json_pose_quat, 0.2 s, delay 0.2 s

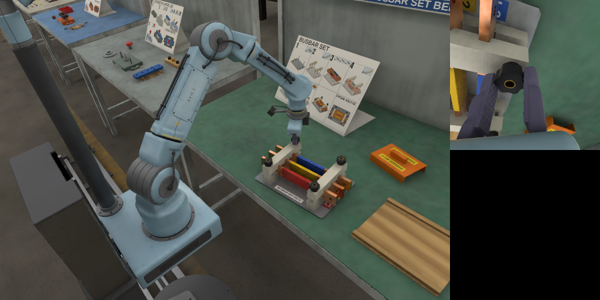R 586 -48 104, 0 0 -100, 82 57 0, 29. Camera -119 -666 824, 42 65 -63, 78 -62 -12
{"arm": {"position": [0.586, -0.048, 0.104], "rotation": [0.001, -0.462, -0.887, -0.002], "gripper": 0.029}}

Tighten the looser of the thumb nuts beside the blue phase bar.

{"arm": {"position": [0.587, -0.061, 0.104], "rotation": [0.000, -0.803, -0.596, -0.002], "gripper": 0.000}}
